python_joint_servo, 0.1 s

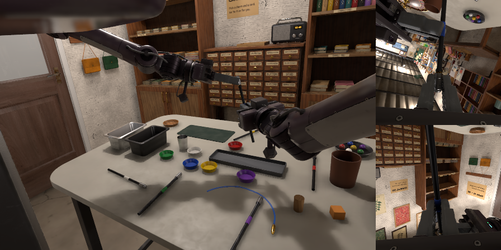R joints 25 37 -77 83 23 20 37, 514 3 212, 63 78 -3, -78 62 -12, 8. L joints 51 55 -90 99 5 16 73, 525 46 287, 44 -86 -25, 83 49 -27, 10. Torso joints 929. Base. Camera -80 -321 422, 67 65 -36, 66 -74 -9
right.servo_j([0.435, 0.646, -1.351, 1.455, 0.402, 0.345, 0.644])
right.gripper.move(0.008)
left.servo_j([0.883, 0.962, -1.575, 1.728, 0.094, 0.284, 1.271])
left.gripper.move(0.010)
torso.move(0.929)
base.move(0.000, 0.000, 0.000)

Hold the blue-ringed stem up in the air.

right.servo_j([0.434, 0.645, -1.351, 1.453, 0.406, 0.354, 0.642])
right.gripper.move(0.000)
left.servo_j([0.884, 0.962, -1.576, 1.728, 0.092, 0.282, 1.269])
left.gripper.move(0.000)
